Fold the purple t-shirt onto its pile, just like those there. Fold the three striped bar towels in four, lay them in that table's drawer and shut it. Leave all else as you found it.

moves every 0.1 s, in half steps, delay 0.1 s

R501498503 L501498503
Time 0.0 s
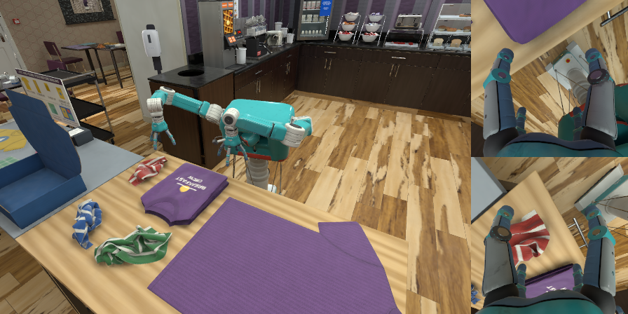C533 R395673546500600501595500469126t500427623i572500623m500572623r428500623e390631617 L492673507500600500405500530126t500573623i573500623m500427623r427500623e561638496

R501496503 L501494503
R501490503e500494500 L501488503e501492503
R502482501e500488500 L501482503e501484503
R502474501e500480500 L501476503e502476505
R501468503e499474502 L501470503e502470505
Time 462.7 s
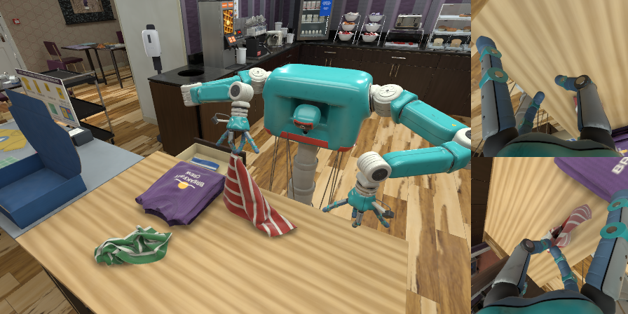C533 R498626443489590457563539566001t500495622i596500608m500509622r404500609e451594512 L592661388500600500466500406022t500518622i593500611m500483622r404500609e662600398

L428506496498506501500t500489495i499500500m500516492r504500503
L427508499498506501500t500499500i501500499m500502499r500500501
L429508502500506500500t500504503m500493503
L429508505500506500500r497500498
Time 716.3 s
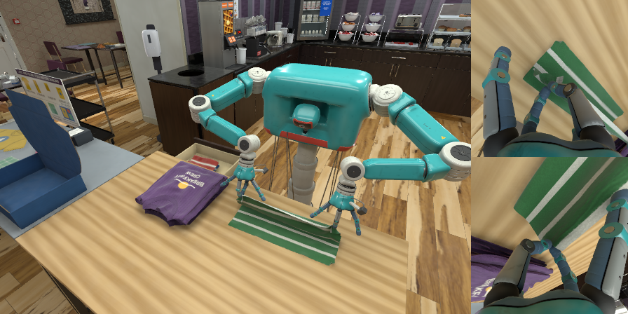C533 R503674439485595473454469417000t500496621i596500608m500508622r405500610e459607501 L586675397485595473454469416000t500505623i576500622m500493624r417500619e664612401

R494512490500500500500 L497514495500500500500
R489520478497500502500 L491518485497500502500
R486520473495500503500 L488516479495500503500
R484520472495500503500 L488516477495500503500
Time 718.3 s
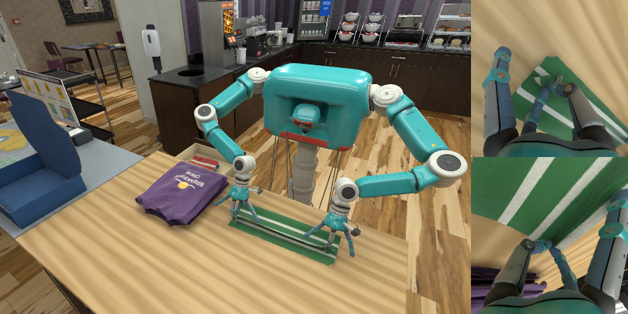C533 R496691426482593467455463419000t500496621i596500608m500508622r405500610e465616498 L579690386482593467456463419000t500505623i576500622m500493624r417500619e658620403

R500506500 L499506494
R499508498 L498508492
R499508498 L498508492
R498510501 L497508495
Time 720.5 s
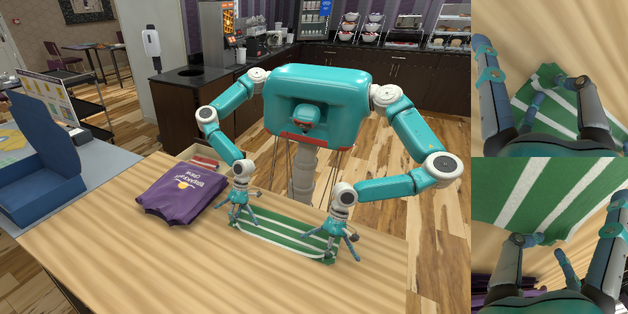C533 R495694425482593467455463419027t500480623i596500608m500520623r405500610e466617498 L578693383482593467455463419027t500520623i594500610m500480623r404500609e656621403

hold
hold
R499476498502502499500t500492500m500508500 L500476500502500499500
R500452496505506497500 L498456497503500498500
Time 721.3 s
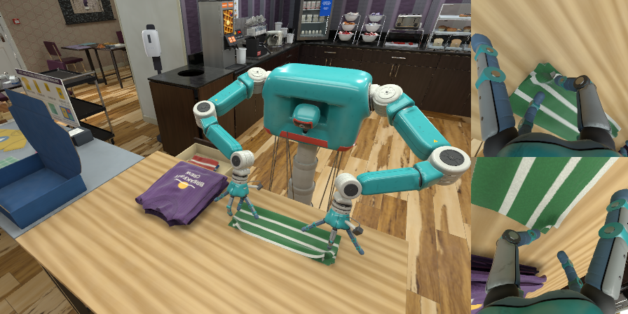C533 R496681423485595473445469422042t500472623i596500608m500528623r405500610e465611495 L578680382485595472455468417027t500520623i594500610m500480623r404500609e657614400

R525478495506530490500 L515462498508496498500
R530480492504530491500 L521466499508496498500
R538482489504532491500 L526468501507496496500
R542482489503532489500 L528470500507496496500
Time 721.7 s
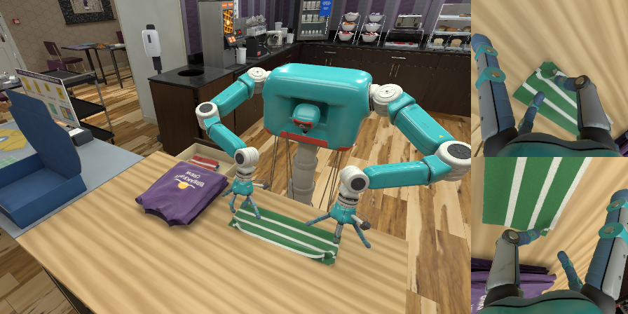C533 R502677421487597480426477437043t500472623i596500608m500528623r405500610e470611491 L582672382488597477457474414027t500520623i594500610m500480623r404500609e660609400

R544484488503532489500 L532472499508496498500e523474500
R544488488504532491500 L533474501508496498500e526474501
R547490489504530491500 L533476501508496498500
R545492490504530491500 L533478501507494496500
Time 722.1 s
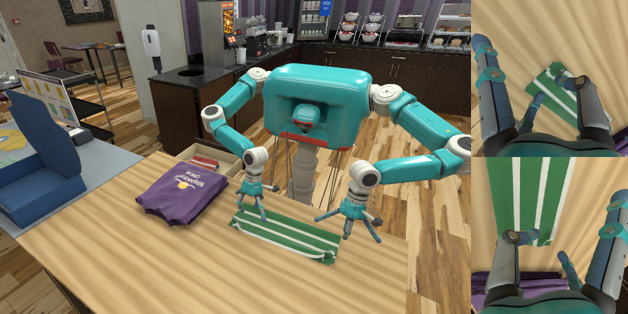C533 R512675419490598486412485456043t500472623i596500608m500528623r405500610e477613485 L589667382490598482459480411027t500520623i594500610m500480623r404500609e665604400

R542492489503532489500 L532478502507494496500
R541494490504532491500 L527478503506496499500
R539496491503532494500 L527478503506496499500
R537498492504532495500 L528480504507496496500
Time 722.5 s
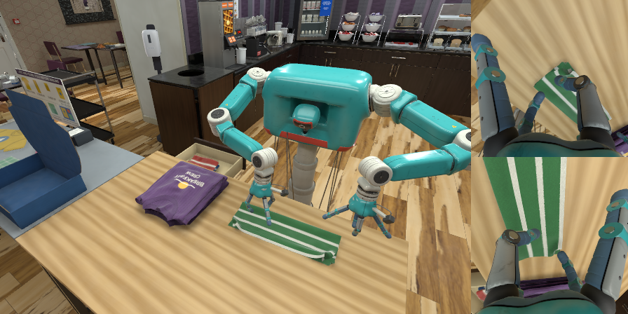C533 R521674416494599490403492478043t500472623i596500608m500528623r405500610e484614481 L595663382493599487462485409027t500520623i594500610m500480623r404500609e670600401

R534502494504532495500 L525480504507496496500
R534502494502532496500 L525478504505496497500
R534504494502532496500 L526480505505496497500
R535506493502532496500 L526482505505496497500
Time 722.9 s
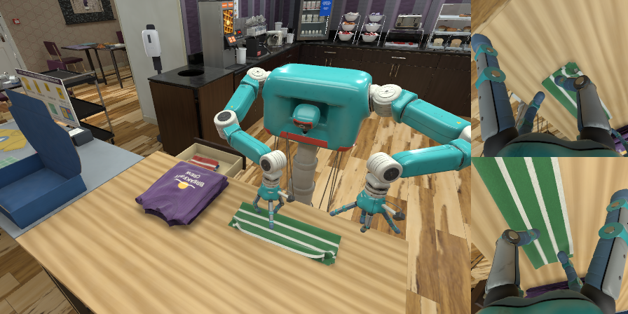C533 R528675414495600494400495502043t500472623i596500608m500528623r405500610e491615477 L601659383496600491465490407027t500520623i594500610m500480623r404500609e674597402

R534508494502532496500 L526482505505496497500
R534510494502532496500 L526482505507494496500
R535512496504534495500 L525484506507494496500
R533512497504532495500 L525486506505496497500
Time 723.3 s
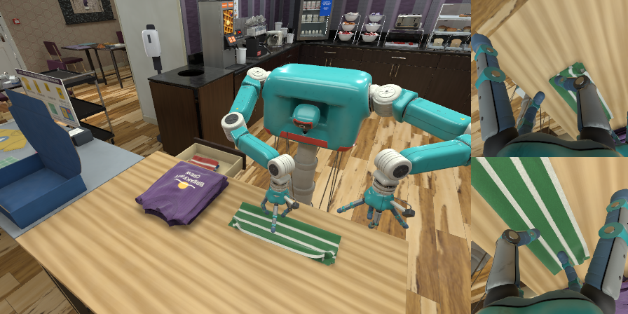C533 R535678413497600498404498527043t500472623i596500608m500528623r405500610e499617475 L607656384498600496468496405027t500520623i594500610m500480623r404500609e677594403

R530512496502530496500 L525488506506498499500
R527512495502526496500 L522488506506496499500
R521510497501520497500 L517490506
R513508499502514499500 L512494505502498499500
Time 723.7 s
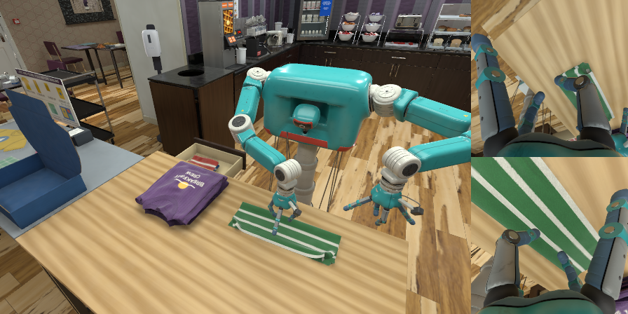C533 R541681412499600500411500545043t500472623i596500608m500528623r405500610e505618474 L611654385499600499471499404027t500520623i594500610m500480623r404500609e680592405

R507502500500508500500
R503498501
hold
hold
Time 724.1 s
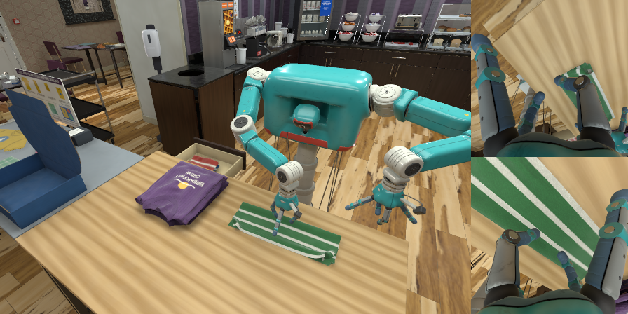C533 R542682411500600500412500548043t500472623i596500608m500528623r405500610e506619473 L612654385500600500471500404027t500520623i594500610m500480623r404500609e681592405

R501508502
R501522502
R501534502499500498500
R499538503
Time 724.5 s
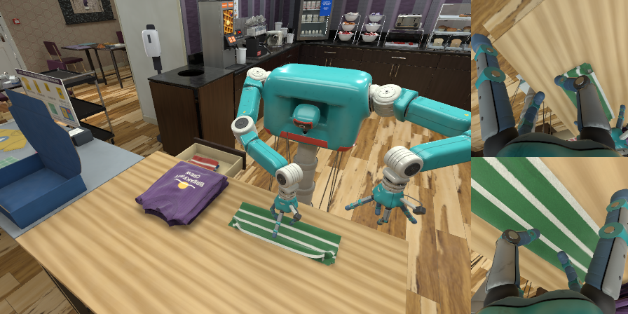C533 R542686411500600500412500548043t500472623i596500608m500528623r405500610e507621474 L612654385500600500471500404027t500520623i594500610m500480623r404500609e681592405

R498538501
R498534501
R501526502
R501518502499500498500
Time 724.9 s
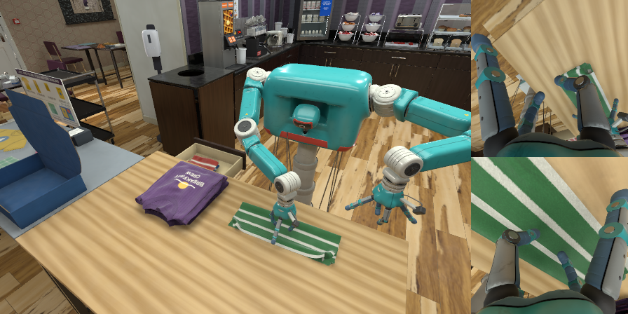C533 R542694411500600500412500548043t500472623i596500608m500528623r405500610e510624475 L612654385500600500471500404027t500520623i594500610m500480623r404500609e681592405

R501508502
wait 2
R501498502
hold
R500500500
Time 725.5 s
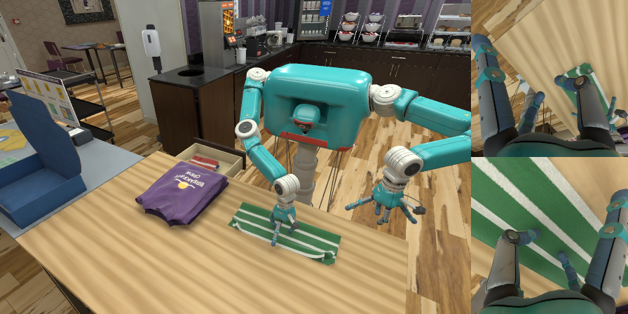C533 R542696412501600500412501548043t500472623i596500608m500528623r405500610e511624475 L612654385500600500471500404027t500520623i594500610m500480623r404500609e681592405

R500502500
R501502502
R501502502
R501502502
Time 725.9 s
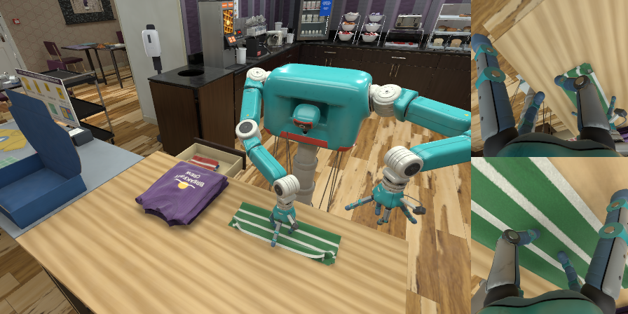C533 R542696411501600500412501548043t500472623i596500608m500528623r405500610e511625475 L612654385500600500471500404027t500520623i594500610m500480623r404500609e681592405

R501502502
R501502502
R501502502
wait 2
R501502502
Rm500501501
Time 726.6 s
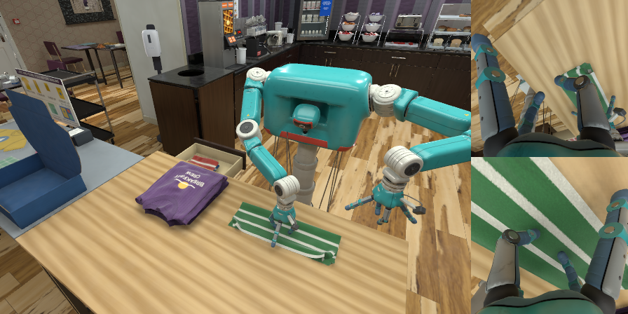C533 R542697411501600500412501548043t500472623i596500608m500528623r405500610e512625475 L612654385500600500471500404027t500520623i594500610m500480623r404500609e681592405

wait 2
Rt500508502m500494501
Rt500509502
Rt500511501m500494501
Rt500514498m500494501
Rt500516496m500493500
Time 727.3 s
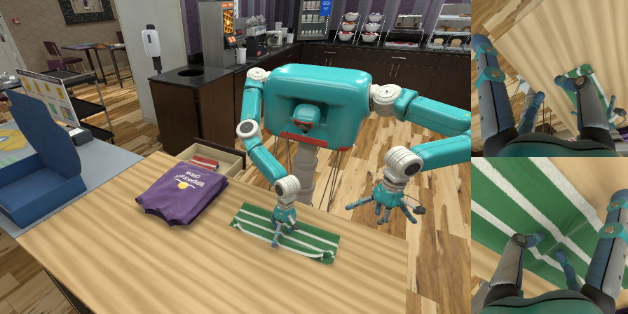C533 R542697411501600499412502548029t500481625i596500608m500524624r405500610e512625475 L612654385500600500471500404027t500520623i594500610m500480623r404500609e681592405

Rt500516495m500493500
Rt500510496m500492499
R501504502m500492499
Rm500492499
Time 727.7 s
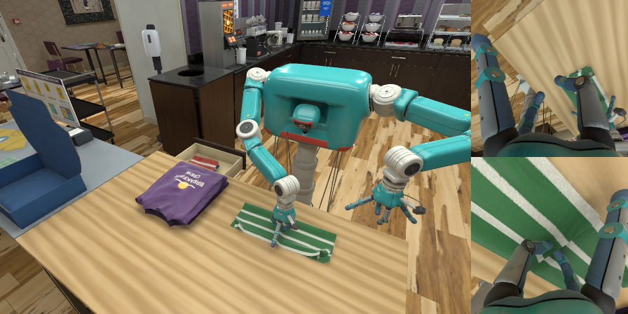C533 R542697411501600499412501548004t500497621i596500608m500515623r405500610e512625475 L612654385500600500471500404027t500520623i594500610m500480623r404500609e681592405

Rm500491498
Rm500491497
Rm500490497
Rm500490496
Rm500490496
R501500502m500489496
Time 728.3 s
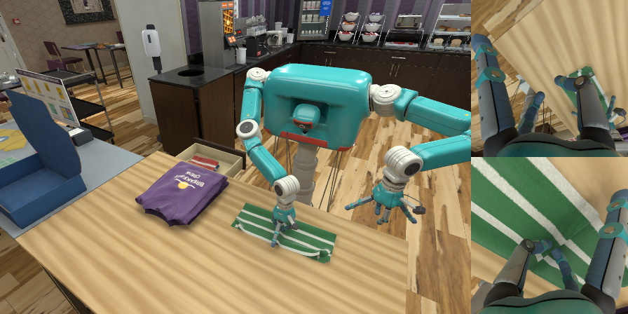C533 R542697411501600499412501548002t500496621i596500608m500512623r405500610e512625475 L612654385500600500471500404027t500520623i594500610m500480623r404500609e681592405

R501490502
R499480503m500490496
R501470502
R500464500
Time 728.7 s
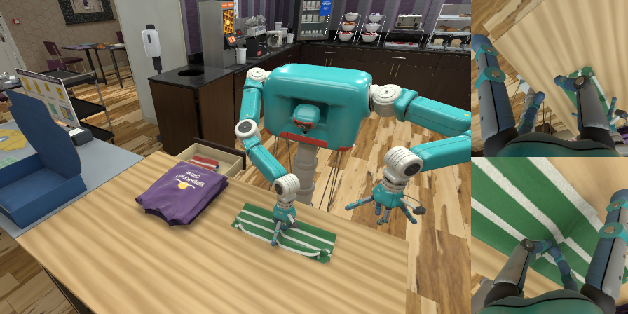C533 R542694412501600500412501548001t500495622i596500608m500509623r405500610e510624475 L612654385500600500471500404027t500520623i594500610m500480623r404500609e681592405

R500464500
R501466502501500502500
R501466502
R500466500
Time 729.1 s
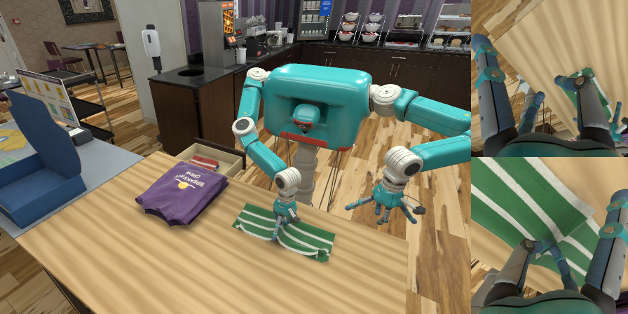C533 R542687411500600500412500548001t500495622i596500608m500509623r405500610e507620474 L612654385500600500471500404027t500520623i594500610m500480623r404500609e681592405

R501470502
R501476502
R501480502
R501486502
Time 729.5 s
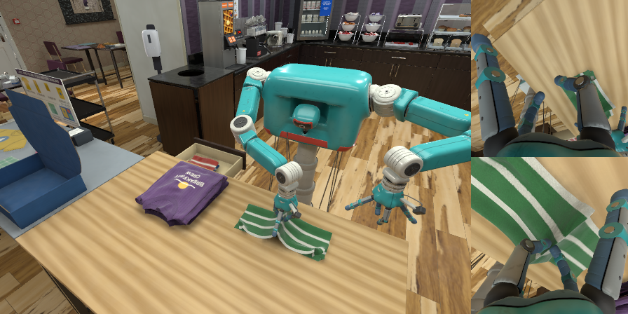C533 R542682412500600500412500548001t500495622i596500608m500509623r405500610e505618473 L612654385500600500471500404027t500520623i594500610m500480623r404500609e681592405

hold
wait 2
R500496500
R501486502
R501472502
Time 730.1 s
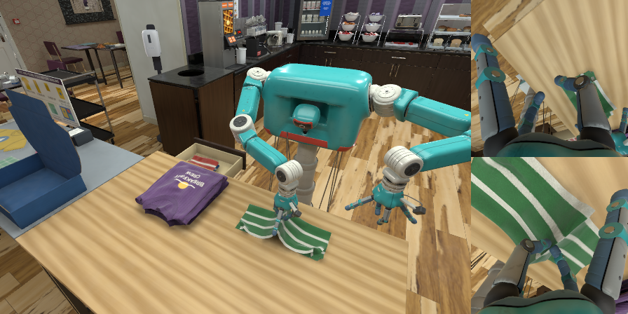C533 R542681411500600500412500548001t500495622i596500608m500509623r405500610e505618473 L612654385500600500471500404027t500520623i594500610m500480623r404500609e681592405

R498460501
R500452500
R501448502
R501450502
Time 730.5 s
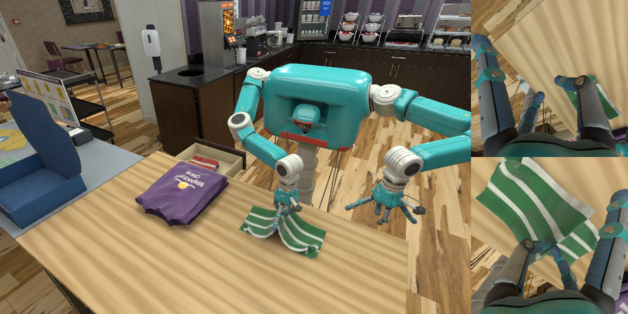C533 R542672411500600500412500548001t500495622i596500608m500509623r405500610e502613472 L612654385500600500471500404027t500520623i594500610m500480623r404500609e681592405

R501448502
R501448502
R501448502
R501450502
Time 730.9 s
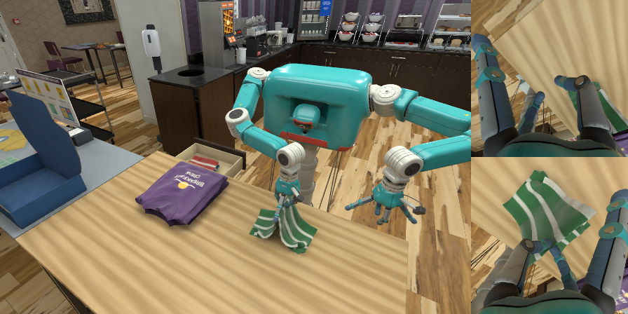C533 R542662411500600500412500548001t500495622i596500608m500509623r405500610e501608471 L612654385500600500471500404027t500520623i594500610m500480623r404500609e681592405

R501450502e498482497
R501450502e501482495
R501448502
R501448502
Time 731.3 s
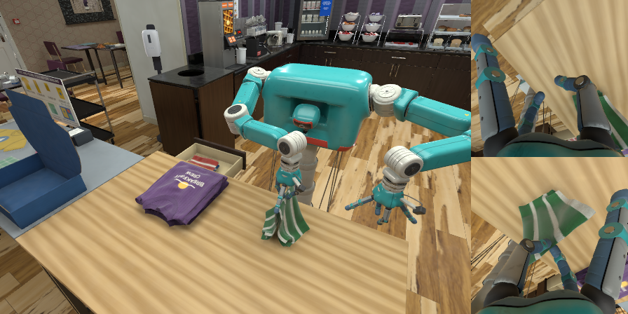C533 R542651411500600500413500548001t500495622i596500608m500509623r405500610e500603470 L612654385500600500471500404027t500520623i594500610m500480623r404500609e681592405

R501450502
R500450500
R498454501
R501458502
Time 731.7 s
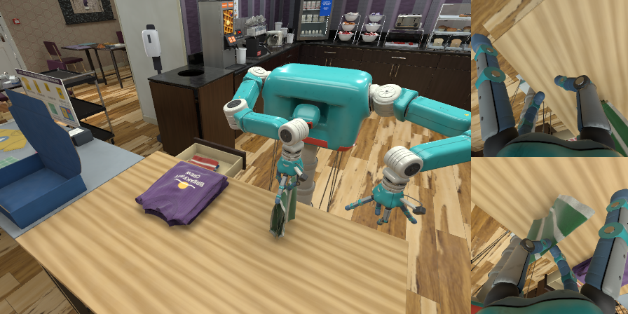C533 R542641411500600500413500548001t500495622i596500608m500509623r405500610e500598470 L612654385500600500471500404027t500520623i594500610m500480623r404500609e681592405

R501466502
R501474502
hold
R501494502
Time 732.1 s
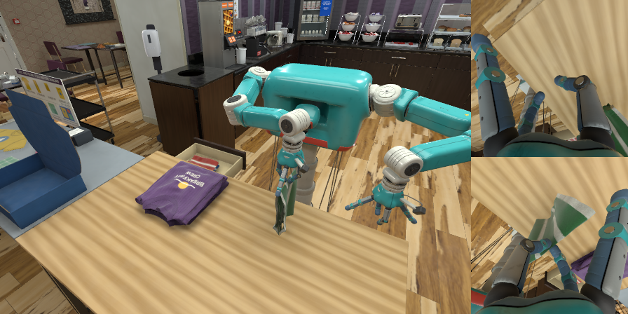C533 R542635411500600500413500549001t500495622i596500608m500509623r405500610e500595469 L612654385500600500471500404027t500520623i594500610m500480623r404500609e681592405

hold
hold
hold
hold
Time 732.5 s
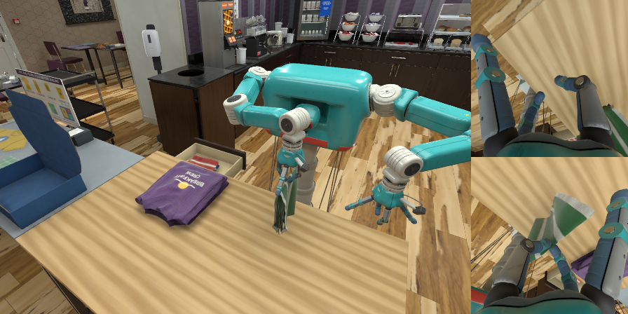C533 R542635411500600500413500549001t500495622i596500608m500509623r405500610e500595469 L612654385500600500471500404027t500520623i594500610m500480623r404500609e681592405

hold
R486488511498504501500e476486507
R468478521497510499500e453474514
R452468529496514500500e439474522
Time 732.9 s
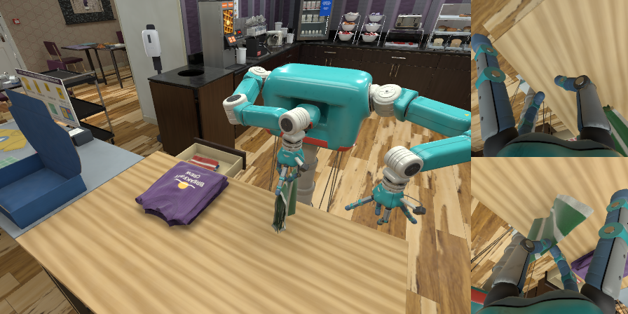C533 R539633413500600499414500550001t500494622i596500608m500509623r405500610e495592471 L612654385500600500471500404027t500520623i594500610m500480623r404500609e681592405

R443464534496516500500e435470527
R440464536496518500500e433472533
R438466537496518500500e437480535
R438470537496518500500
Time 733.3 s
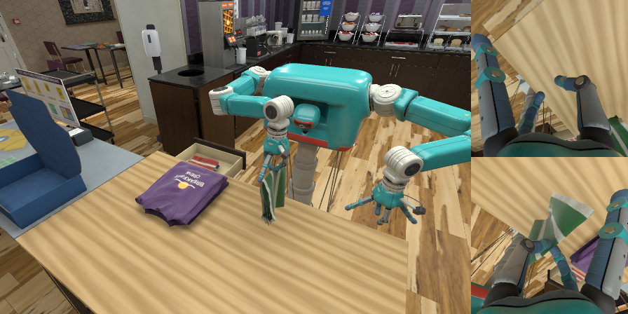C533 R527627419499600496421502561001t500494622i596500608m500509623r405500610e481586478 L612654385500600500471500404027t500520623i594500610m500480623r404500609e681592405

R437474535496520500500e440484545 L501496502
R435480536496522500500e442474548
R436484538497526499500e444480551
R435486539497528499500
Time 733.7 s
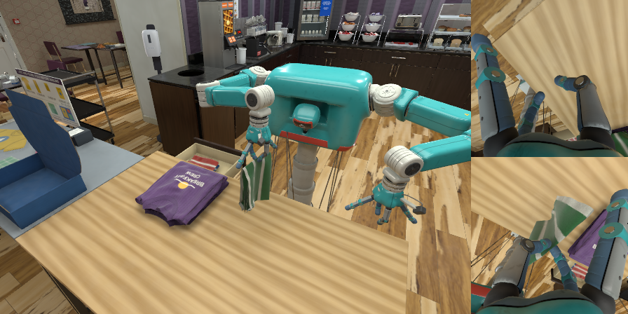C533 R513622427498600492431505572001t500494622i596500608m500509623r405500610e468582488 L612654385500600500471500404027t500520623i594500610m500480623r404500609e681592405

R435486539497530499500
R433488540496530500500
R433488540496530500500
R433488540497532499500
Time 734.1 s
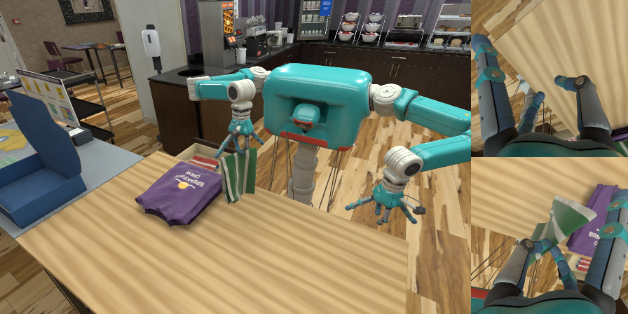C533 R498620435497599490449507586001t500495622i596500608m500509623r405500610e458582500 L612654385500600500471500404027t500520623i594500610m500480623r404500609e681592405

R433488540497532499500
R435490539496530500500
R433490540495530499500
R433492540496530498500
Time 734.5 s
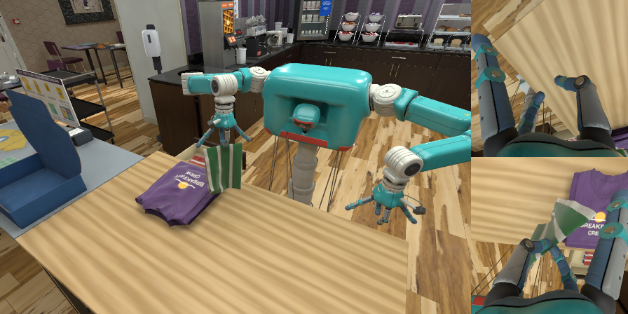C533 R484618443495599488471510595001t500495622i596500608m500509623r405500610e451581514 L612654385500600500471500404027t500520623i594500610m500480623r404500609e681592405

R435492539497530499500
R435494539496530500500
R434494537496530500500
R436496538497530499500
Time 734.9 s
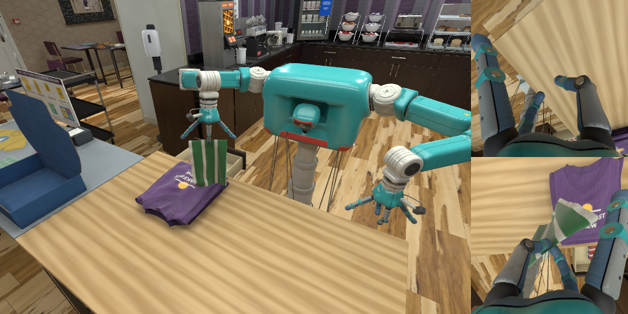C533 R469618452493599486493514599001t500495622i596500608m500509623r405500610e447580527 L612654385500600500471500404027t500520623i594500610m500480623r404500609e681592405

R436496538497532499500
R438496541497532499500
R440498547498530501500
R442498551500530500500
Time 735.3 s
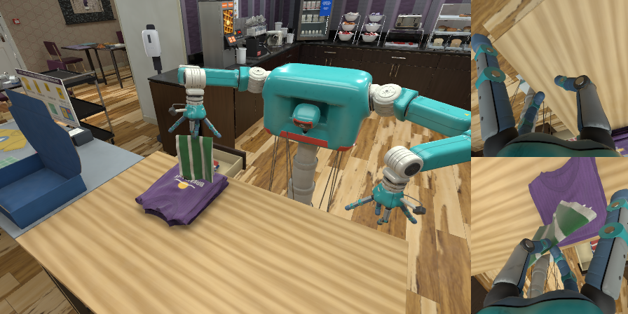C533 R455617460490598486517516597001t500495622i596500608m500509623r405500610e445579539 L612654385500600500471500404027t500520623i594500610m500480623r404500609e681592405

R442500555499532498500
R445500560499532498500
R448500566500532500500
R450500569500532500500
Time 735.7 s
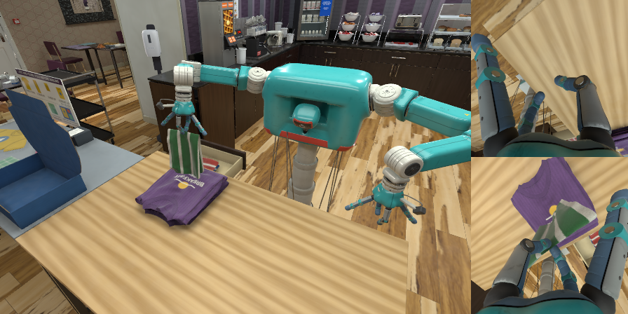C533 R442618472488599488539516591001t500494622i596500608m500509623r405500610e446577552 L612654385500600500471500404027t500520623i594500610m500480623r404500609e681592405

R452500568498532501500
R456502570498532501500
R458502571500530500500
R461502572499530498500
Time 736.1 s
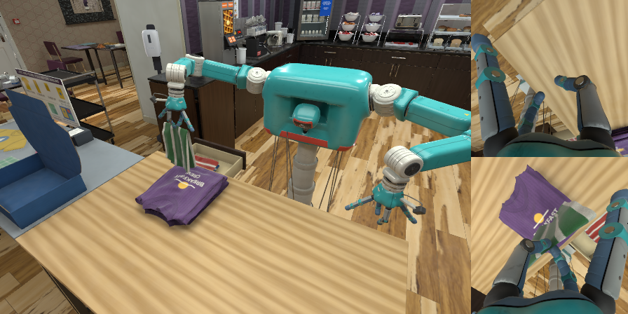C533 R432619487485598490560517578001t500494622i596500608m500509623r405500610e449573566 L612654385500600500471500404027t500520623i594500610m500480623r404500609e681592405

R464504573499532498500
R467504570500532500500
R471504568500532500500
R476504565500530500500
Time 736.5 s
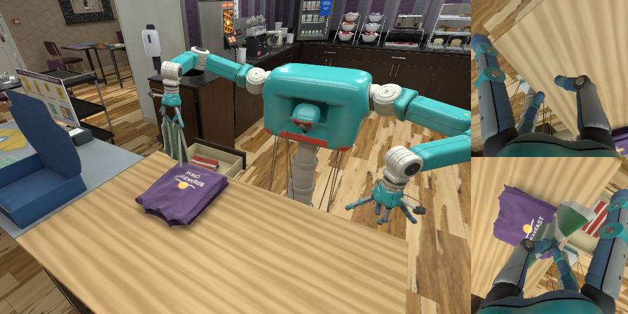C533 R424620503484598493577517562001t500494622i596500608m500509623r405500610e455567577 L612654385500600500471500404027t500520623i594500610m500480623r404500609e681592405

R480506565499530498500
R482506564499532498500
R486508562498532497500
R488514563500530496500
